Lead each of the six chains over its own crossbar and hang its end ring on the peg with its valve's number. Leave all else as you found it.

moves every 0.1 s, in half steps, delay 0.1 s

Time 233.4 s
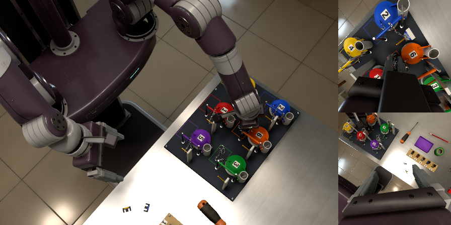C567 R456710309543590500504498400094e397615351 L550771357522596515509514401014e505662378

L499504509499466483500
L497504508497464482500
L499502509497464482503
L499504509497466482500
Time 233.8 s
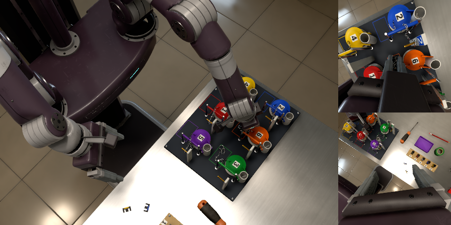C567 R456710309543590500504498400094e397615351 L550772359529593521535510407014e502664377

L499506509497468482500
L499510509496474483500
L502514508496480488500
L505514508497488493500
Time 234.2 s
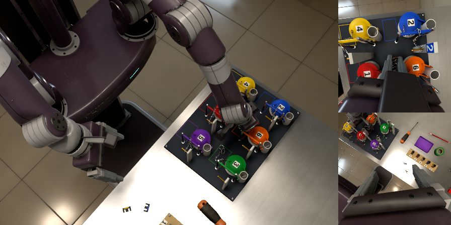C567 R456710309543590500504498400094e397615351 L550774360535590527556503417017e500668376

L503510507499494497500
L501506506
hold
hold
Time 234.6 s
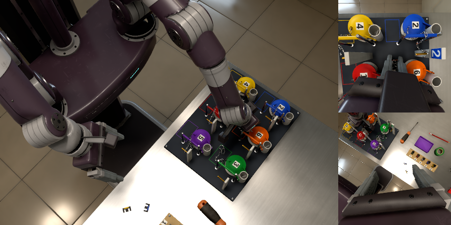C567 R456710309543590500504498400094e397615351 L551776362536589528561500421017e501670376

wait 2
L500504500500498500500
L502508501
L503508502
L502508504
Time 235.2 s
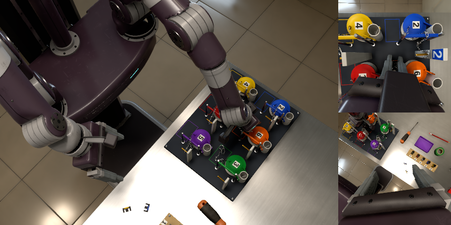C567 R456710309543590500504498400094e397615351 L551777361536589528562500421017e501671376

L502506504
L502506504
L501504503
L501502503
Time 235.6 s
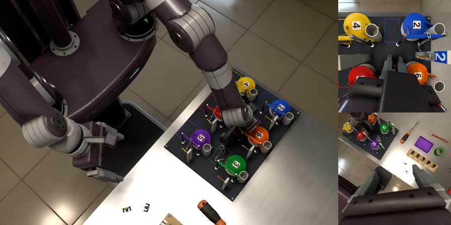C567 R456710309543590500504498400094e397615351 L552779362536589528562500421017e502673376

hold
L499500502
hold
L499500502500500500483
hold
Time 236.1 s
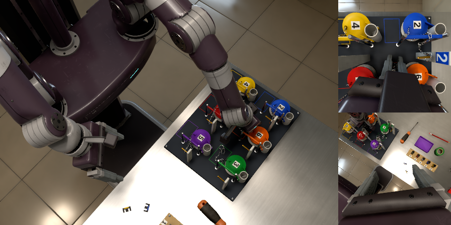C567 R456710309543590500504498400094e397615351 L552779362536589528562500421017e502673376

hold
hold
hold
hold
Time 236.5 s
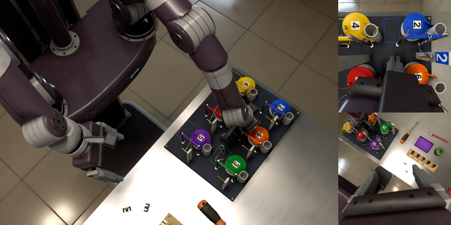C567 R456710309543590500504498400094e397615351 L552779362536589528562500421003e502673376

hold
Re500502500 Le508492491
Re500504500 Le516484482
Re498502503 Le521480478
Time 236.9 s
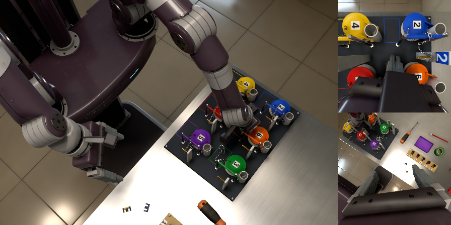C567 R456710309543590500504498400094e397615351 L552779362536589528562500421003e503673375

Re501502503 Le521482478
Re499500502 Le520484480
Re498500499 Le520484480
Re500500500 Le517486480
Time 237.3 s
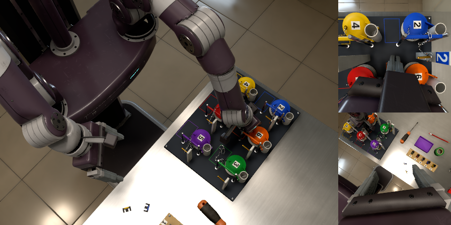C567 R456710309543590500504497400094e396615351 L552779362536589528562500421003e507669371

Re498500499 Le516488482
Re499500502 Le515490484
Re500502500 Le514492485
L499498502
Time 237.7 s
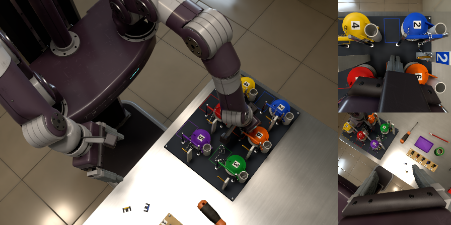C567 R456710309543590500504498400094e396615351 L552780362536589528562500421003e511666367

Re500502500 Le510494488
hold
hold
hold
